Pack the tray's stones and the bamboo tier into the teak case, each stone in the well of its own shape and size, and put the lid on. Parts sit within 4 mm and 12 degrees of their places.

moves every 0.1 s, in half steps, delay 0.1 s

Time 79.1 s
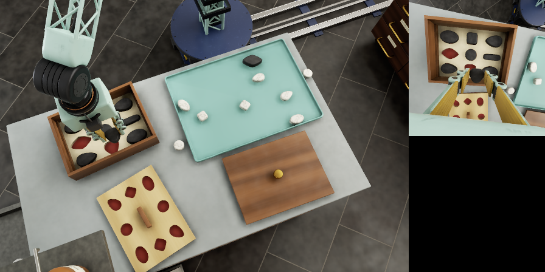C571 R421743336502600502591498541047e456605434

R486504491
hold
hold
hold
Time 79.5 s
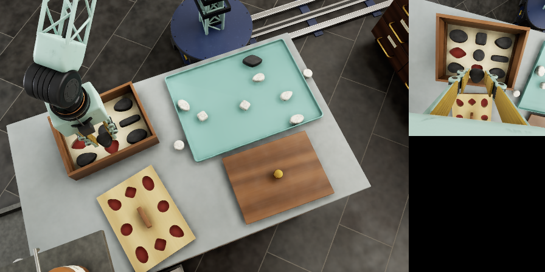C571 R417744333500600500590500544047e455608433

hold
R500506500
R500514500
R500536500
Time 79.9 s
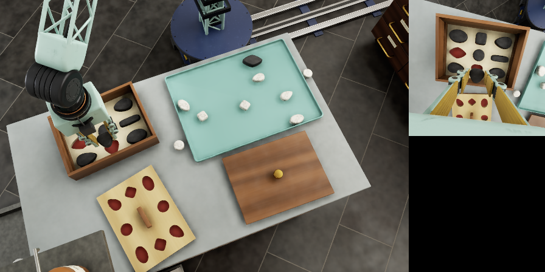C571 R417745333500600500590500544047e455608432

R500552500
R500562500
R500556500
R500540500
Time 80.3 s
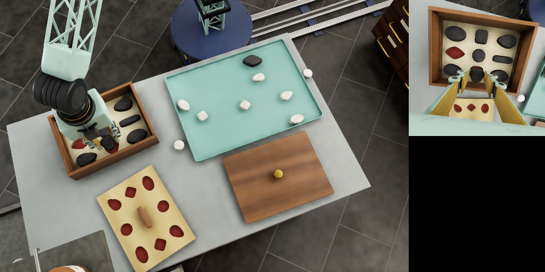C571 R417755334500600501590500544047e453614429

R500528500
R500518502
R500512500
R500508500
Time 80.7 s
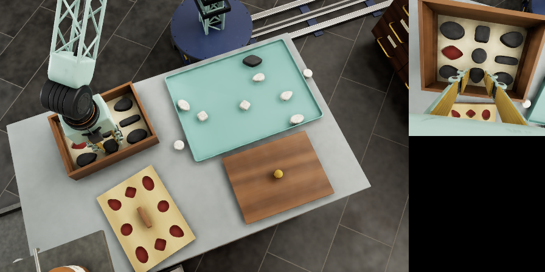C571 R417761334500600500590500544047e453616428

R500504500
hold
hold
hold
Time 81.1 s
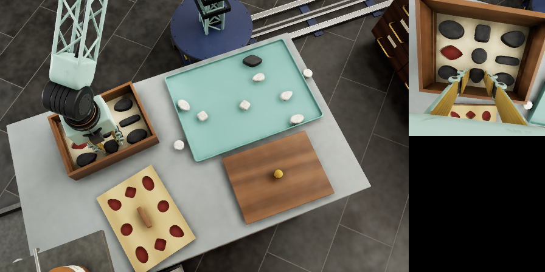C571 R417762333500600500590500544047e453617428

R500500500500500500514
R500500500500500498506
hold
R500500500500500500500
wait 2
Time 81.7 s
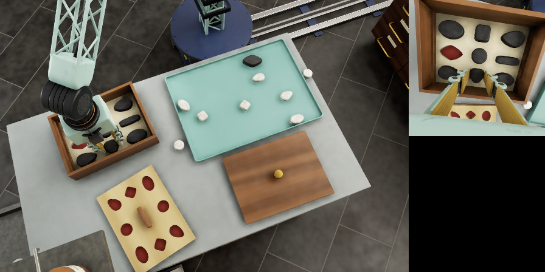C571 R417762333500600500590500544048e453617428

hold
R500494500
R500486500
R500468502
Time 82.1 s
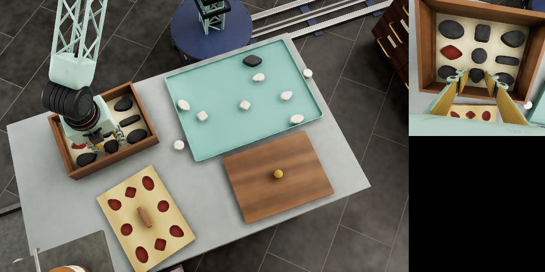C571 R417762333500600500590500544054e453616428

R505452503500498500500
R516440511500494500500
R533442520500492500500
R554454534500488500500
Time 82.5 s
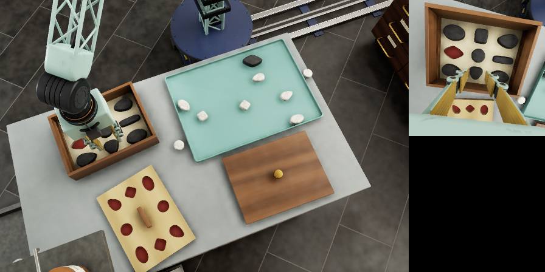C571 R418753334500600500589500546054e454610431

R571472549502482500510
R585490558502478500500
R592498561504476499500
R596500564504476499500
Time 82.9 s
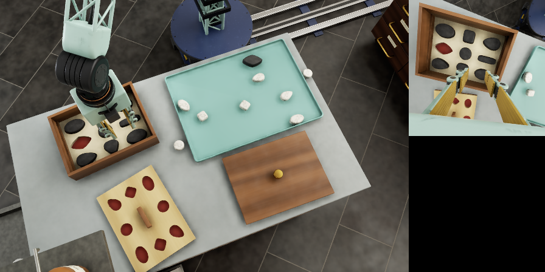C571 R432747344499600498583501556058e463596438

R596500562504476497500
R595500565504476497500
R594502563504476497500
R596502564504476497500
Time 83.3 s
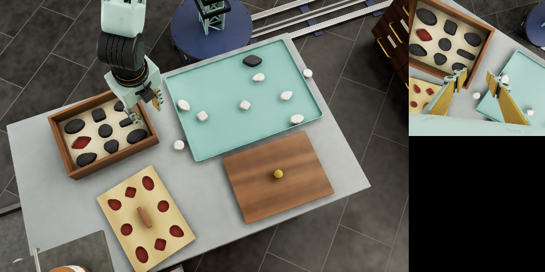C571 R454747358499600498570502571064e477582446

R596500562504476497500
R596502564504476497500
R596502562504476497500
R596502564505476497500
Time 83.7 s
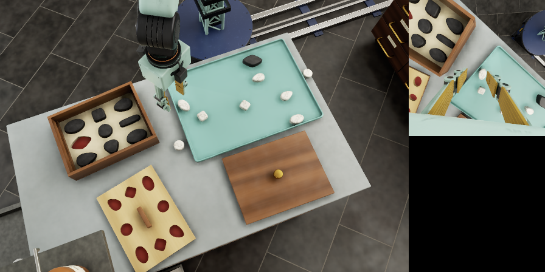C571 R472747370499600498559502581064e486575450

R594502563506476499500
R594502563504476497500
R596502562504476497500
R594502563504476497500
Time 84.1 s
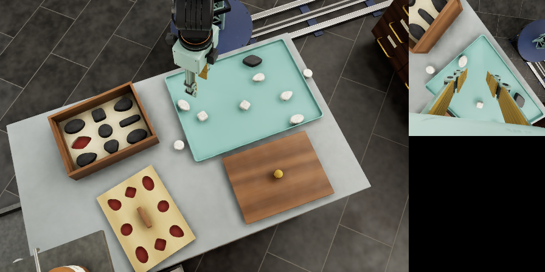C571 R494748385499600499542502591064e500567457

R596502562504476497500
R596502564504476497500
R596502562504476497500
R596502562504476497500
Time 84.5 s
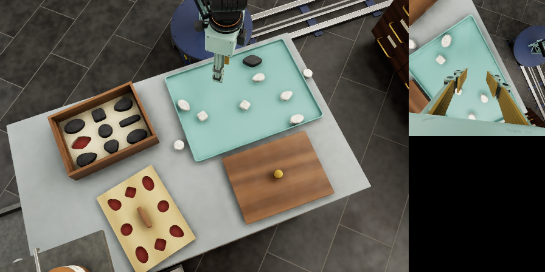C571 R512748397499600499527502596064e510564461

R594504561504476497500
R587512556504478497500
R573520547503478495500
R552526535503482495500
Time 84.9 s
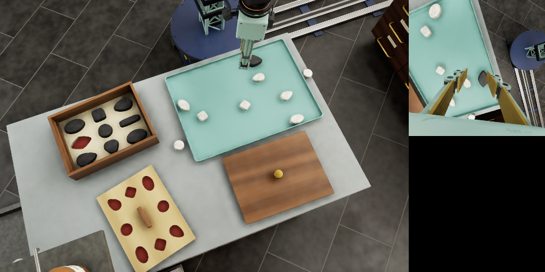C571 R531749409498600499510501599064e522561466

R535528522501486496500
R518524511502492498500
R507516503502496498500
R500506500502498498500
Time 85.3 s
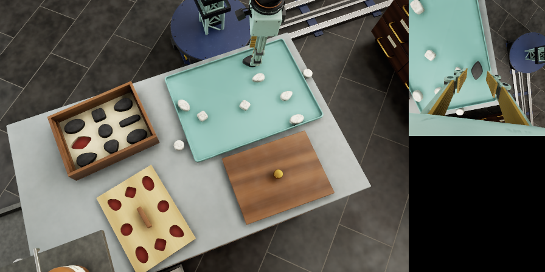C571 R539754415499600499500501600064e528563465

hold
R500500500
hold
hold
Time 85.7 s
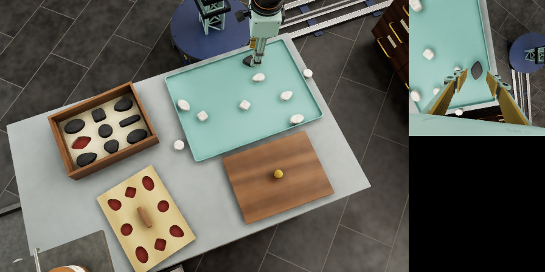C571 R539755415500600500499500600064e528564464

hold
R500504500
R500510500
R500520500
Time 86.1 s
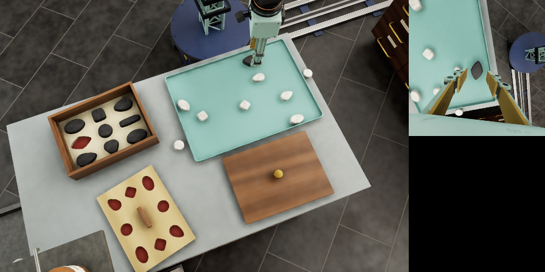C571 R539756415500600500499500600064e528564464

R500528500
R500528498
R500524500
R500514500
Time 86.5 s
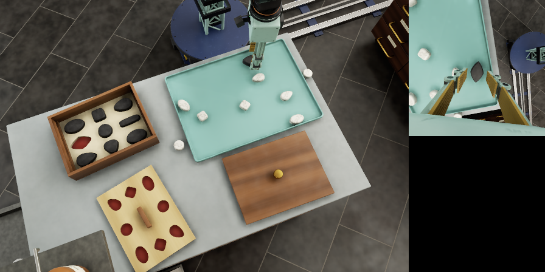C571 R539761415500600500499500600064e529567460

R502508500
hold
R500500500
hold
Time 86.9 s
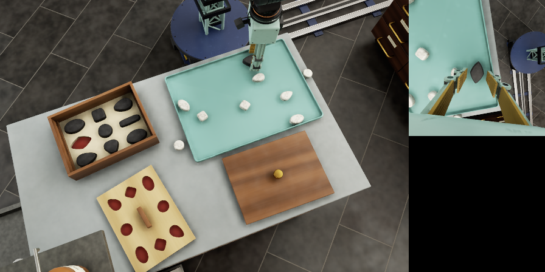C571 R539763415500600500499500600064e529569458

R500500500500500500475
hold
hold
hold
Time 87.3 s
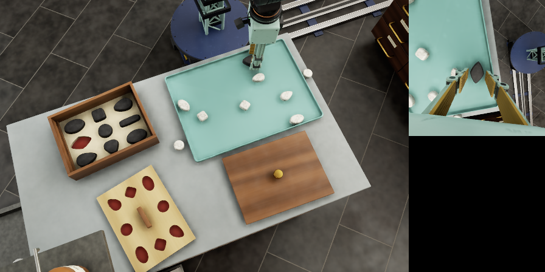C571 R539763415500600500499500600049e529569458

hold
hold
R500496500500500500494
R500492500
R498478500
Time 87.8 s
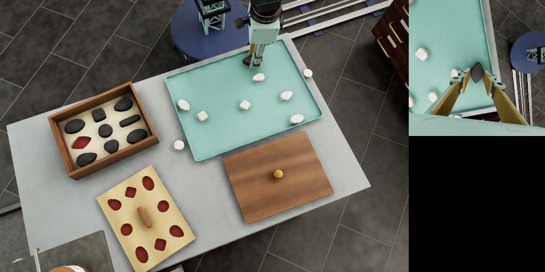C571 R539762415500600500499500600043e529569458

R498458498
R489440494
R475434487502498500500
R455442476502496500500
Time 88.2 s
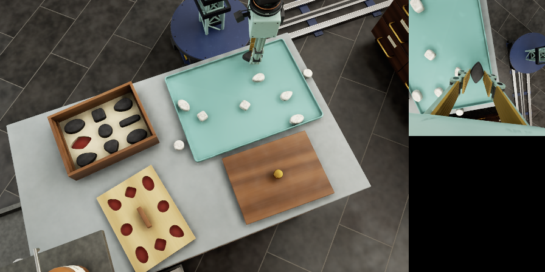C571 R538753414500600499499501600043e527563464

R432460465502494500500
R413480454500492502500
R402494448500492502500
R399498445498492502500
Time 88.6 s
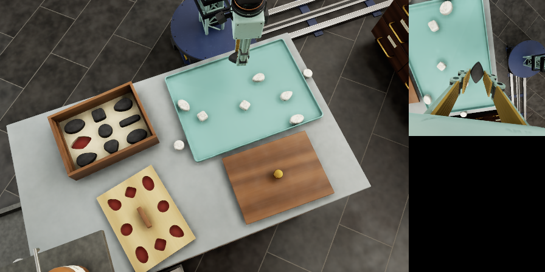C571 R520745405501600501493499600043e513560466

R397498445498492502500
R395498445497492505500
R395496445497492505500
R395498445497492505500
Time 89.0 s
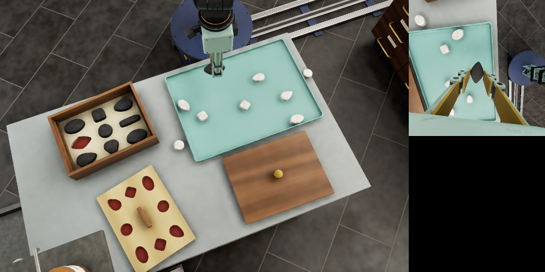C571 R502745395502600501488499599043e503563462

R395498445499492504500
R397498445499492504500
R397498445497490505500
R395500445496490503500
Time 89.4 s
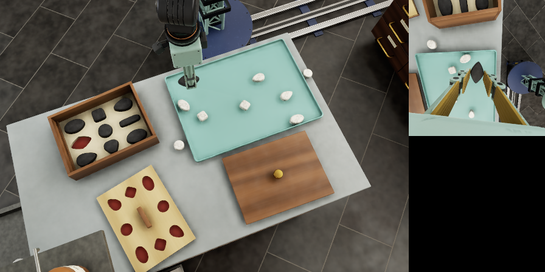C571 R480744384501600502482499598043e491568457

R395498444496492503500
R397500443496492503500
R397498443497492505500
R397498445497492505500
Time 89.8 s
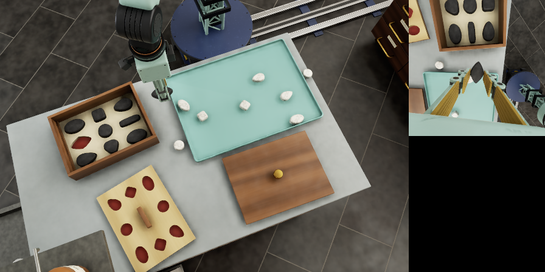C571 R459744372502600501475499597043e478574453

R397498445497492505500
R397500445496490503500
R395498445496490503500
R395498444496492503500
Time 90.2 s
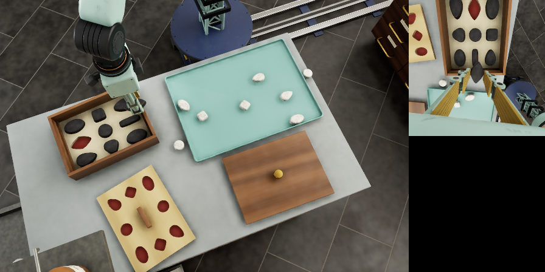C571 R434743359502600501468500595043e463585446

R397500445499492504500
R397500443497492505500
R397500443497492505500
R399500445496492503500
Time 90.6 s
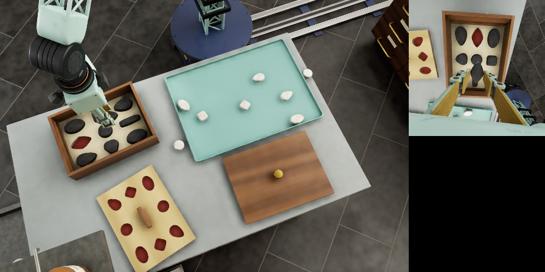C571 R416743349501600502463499593043e455595442

R404502446496492503500
R413504454496492503500
R432506465495494503500
R454506475495496505500
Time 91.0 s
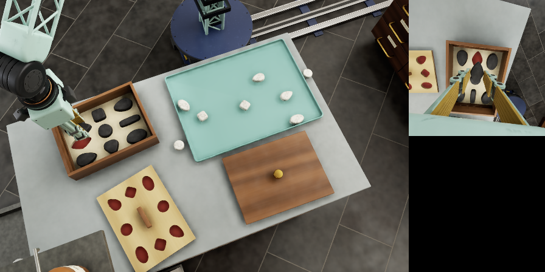C571 R397743339502600502457499590043e443610436

R476506484
hold
hold
R502498500
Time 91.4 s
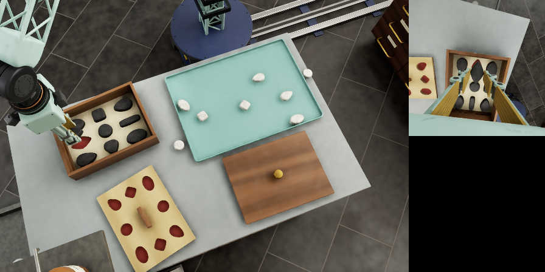C571 R392744337500600500456500590043e440614435

R500500500500498500500
hold
R502500500
R502502500
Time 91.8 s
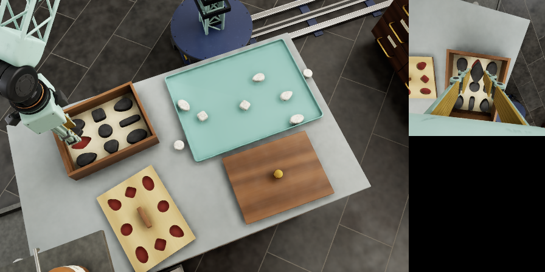C571 R392744337500600500455500589043e440614435

R500508500
R500524500
R500546500
R500560500
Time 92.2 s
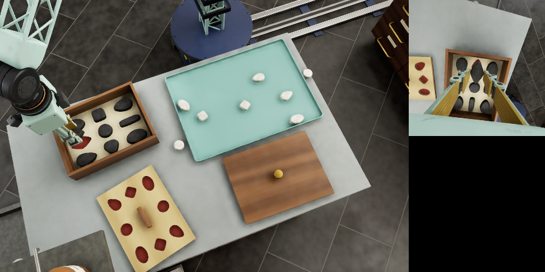C571 R392747337500600500455500590043e440615434

R500560500
R500546500
R500534500
R500520500
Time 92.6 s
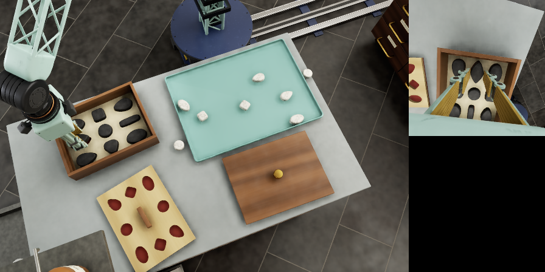C571 R392760337500600500455500590043e439622432

R500514500
R502512500
R500508500
hold
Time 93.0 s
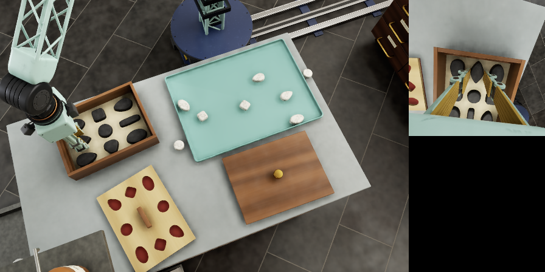C571 R392762337500600500455500590043e439623431

R500500500
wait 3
R500500500500500500515
R500500500500500500506
hold
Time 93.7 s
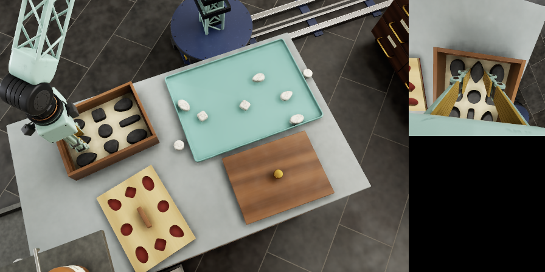C571 R392762337500600500455500590043e439623431

hold
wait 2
R500498500
R500494500
R500480500
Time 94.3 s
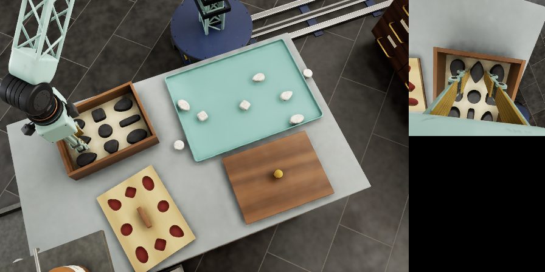C571 R392762337500600500455500590049e439623431

R502462500
R505444495500504498500
R512436487500508498500
R522444475498516498500
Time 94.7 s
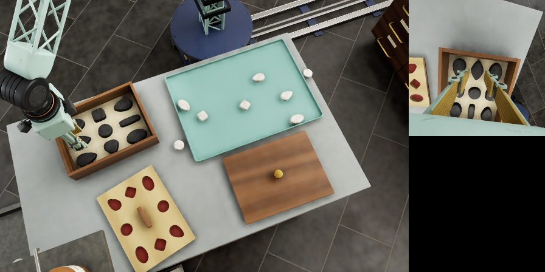C571 R393755336500600499456501590049e439620433

R533462463497524496500
R542480453495530495485
R547492448495534493500
R552496445495536493500
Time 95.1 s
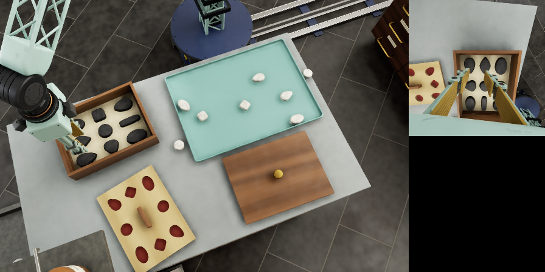C571 R399746329502600497471503596049e443618432

R553498440495536493500
R553500440493536493500
R552498443492536491500
R554498442492536491500
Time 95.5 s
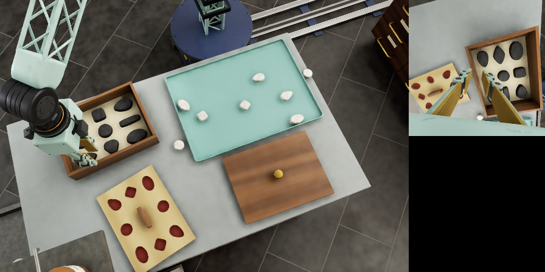C571 R410745318505600493498507600034e448623427

R554500442492536489500
R552498443494536489500
R551496441494536489500
R553502440494536489500
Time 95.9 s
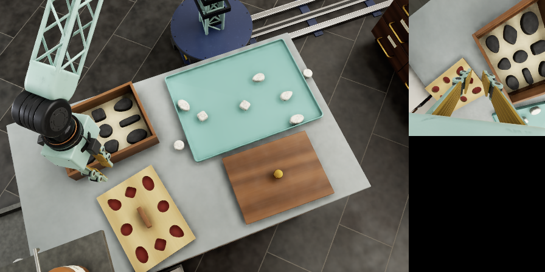C571 R421745306509599488524510596034e452628423

R552500443494536489500
R552496443494536489500
R553500440493536487500
R553498440493536487500
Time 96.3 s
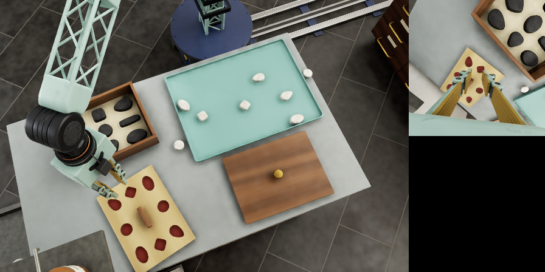C571 R432745294512598483550509586034e457636418

R551500441495536487500
R550506445495536487500
R544514453495534487500
R531520461495530487500
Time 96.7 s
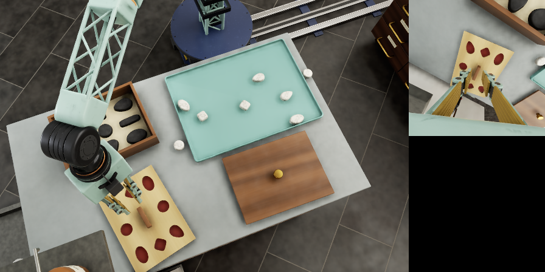C571 R444745281515596477574505568034e463648413

R521528473496524489500
R511526484496516493500
R505516493497508495500
R502510498
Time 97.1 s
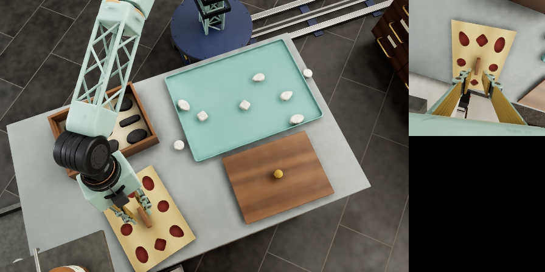C571 R448749276517595474583500556034e464652411

R498506500
hold
hold
hold
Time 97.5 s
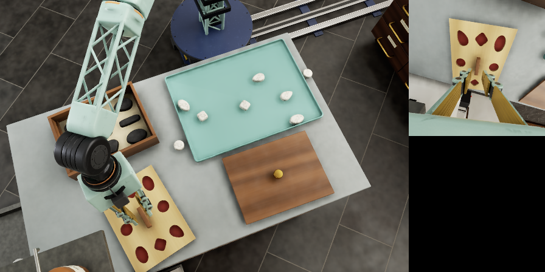C571 R448751276518595473584500555034e463652411

R500506500
R500516500
R500536500
R500548500
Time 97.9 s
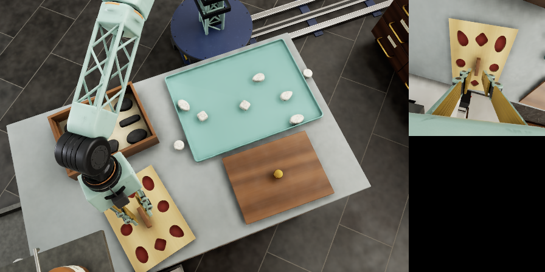C571 R448752276518595473584500555034e463653411

R500550500
R500536500
R500522500
R500514500
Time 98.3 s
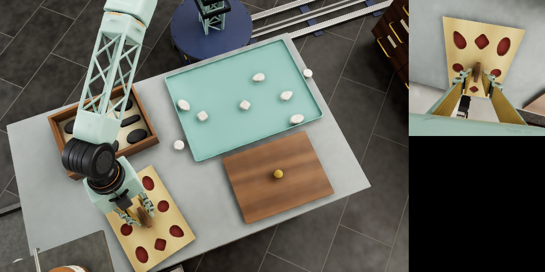C571 R448762276518595473583500555034e463658410

hold
hold
hold
R500500500500502500466
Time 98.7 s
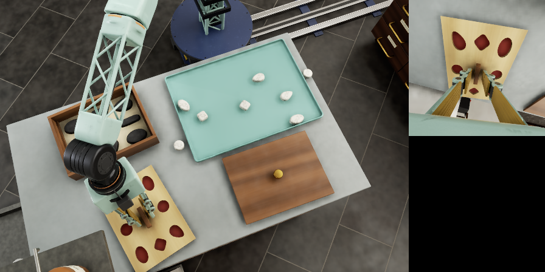C571 R448763276518595473584500555034e463658410

hold
hold
hold
hold
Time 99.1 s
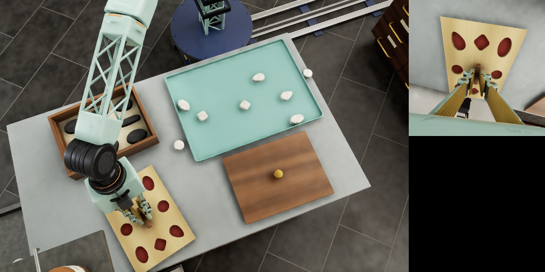C571 R448763276518595473584500554014e463657410

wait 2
R500496500
R500488500
R500466500
R500442500
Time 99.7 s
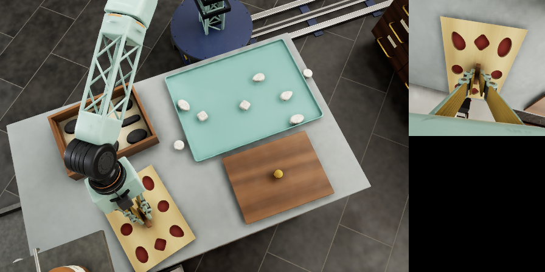C571 R448762276518595473584500554013e463656411

R500414502500498500500
R499402504
R494402511502494502500
R486414523502488502500
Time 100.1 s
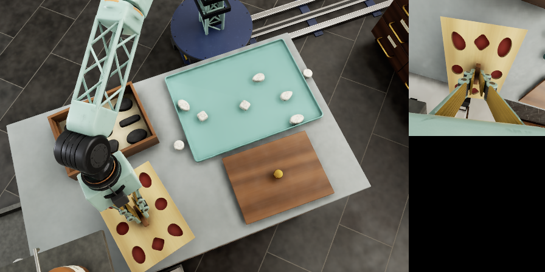C571 R448747276518595473584500555013e463649412

R478434541503480504500
R468450555503474504500
R461464569505468503500
R458472576507466503500
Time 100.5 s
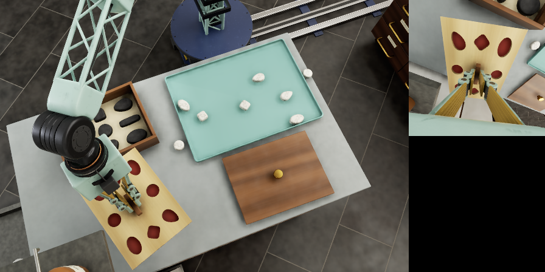C571 R444733283518595475576502565013e461637417

R456476578507464503500
R456476578505464505500
R457478580507462503500
R459476580507462503500
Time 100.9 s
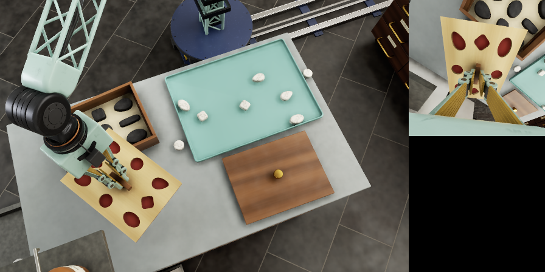C571 R435728299521596482557503582013e455624424

R456478578507462503500
R456476578506462501500
R454478578506464501500
R454478578506464499500
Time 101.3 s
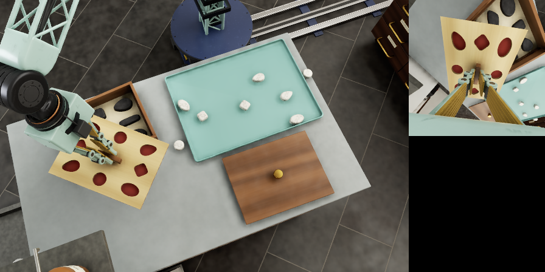C571 R427724315523597490532502595013e450615430

R456478578504462499500
R456478578504462497500
R458480576505462497500
R459490571505462497500
